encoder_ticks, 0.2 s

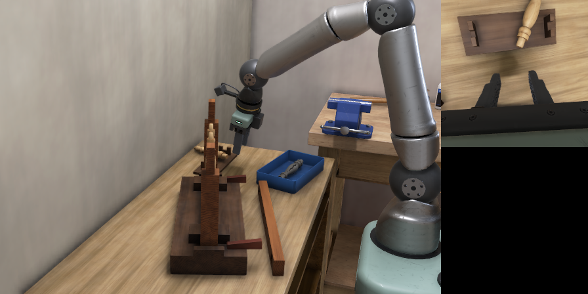R joints 6 10 -5 114 -13 42 1, 498 -128 78, 19 -21 -96, -8 -98 20, 42. Torso joints 247. Base. Camera 135 1178 568, 29 -89 -34, -95 -31 2
2120,2166,1989,3350,1899,2530,2058,42,247,0,0,2048

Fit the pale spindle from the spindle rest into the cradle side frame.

2118,2180,1966,3346,1919,2457,2182,42,247,0,0,2048
